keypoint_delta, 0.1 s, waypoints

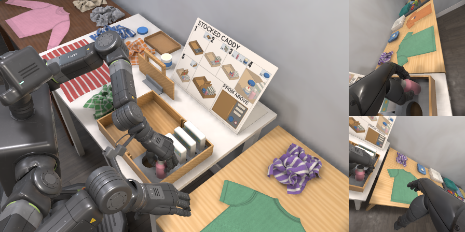R -30 729 322, 0 100 0, 94 0 33, 96, tips 15 -12 123, 21 106 124, 4 106 125, -13 107 122, -28 104 102. L -38 866 530, 0 100 0, -95 0 31, 30, tips 15 -23 124, 23 -66 125, 6 -69 125, -10 -43 56, -22 -42 51. Base. Camera 1805, 1 76 65, 100 -1 0

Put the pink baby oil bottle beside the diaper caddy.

R500499501500501500500501500 L501502500513500495485500505t501487497i499506498m500507498r499500500l500500500 B500500500
